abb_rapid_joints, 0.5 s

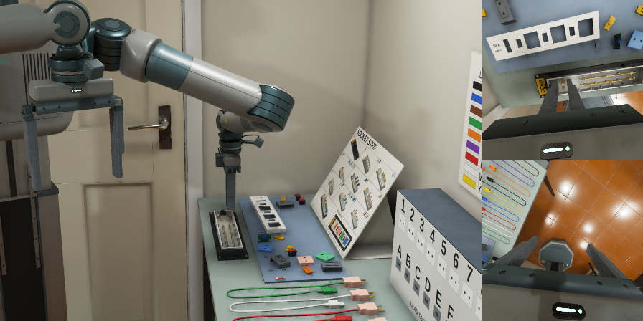R joints 100 16 -87 86 -81 97 -109, 626 -14 434, 0 0 -100, 0 -100 0, 128. L joints 66 43 137 119 -59 -74 73, 22 613 67, 0 0 -100, 92 -39 0, 22. Torso joints 822. Base. Camera 1716 -318 803, -83 47 -30, 49 87 1
T_ROB_R: MoveAbsJ [99.9,15.5,-86.6,86.2,-80.9,96.5,-108.6], vmax, fine, tool0;
T_ROB_R: g_MoveTo 128.0;
T_ROB_L: MoveAbsJ [66.2,43.0,136.7,119.0,-59.4,-74.3,73.4], vmax, fine, tool0;
T_ROB_L: g_MoveTo 22.3;
Set_torso [821.9];
Set_base [0.0,0.0,0.0];

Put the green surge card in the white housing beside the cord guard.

T_ROB_R: MoveAbsJ [99.9,15.6,-86.6,86.3,-80.9,96.6,-108.4], vmax, fine, tool0;
T_ROB_L: MoveAbsJ [78.2,29.5,131.8,120.2,-60.7,-66.1,87.0], vmax, fine, tool0;
Set_base [0.2,0.0,0.0];
